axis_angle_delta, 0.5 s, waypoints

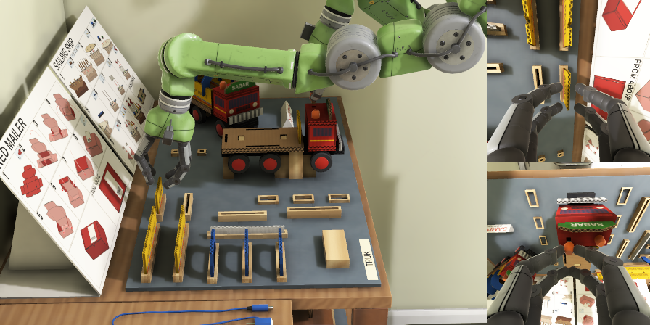R 412 -53 189, 35 0 -94, 0 100 0, 11, tips 19 -12 147, 18 14 147, -18 6 144, -18 -6 144. L 709 128 88, 24 0 -97, 97 -1 24, 18, tips 18 17 147, 18 -17 147, -18 -17 147, -18 17 147. Base. Camera 513 1531 833, 2 -89 -46, -100 -1 -3

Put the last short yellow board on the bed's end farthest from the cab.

right position: -0.1 0.0 -0.3; rotation: 0.16 0.98 0.08 0.2; gripper: 0.0; thumb: 0.0 1.1 -0.4; index: 0.0 -1.7 -0.7; middle: 0.0 -0.7 -0.3; ring: 0.0 0.7 -0.3
left position: 0.0 0.0 0.0; gripper: 1.8; thumb: 0.0 -0.1 0.0; index: 0.0 0.0 0.0; middle: 0.0 0.0 0.0; ring: 0.0 0.0 0.0
base: 0.0 0.0 0.0
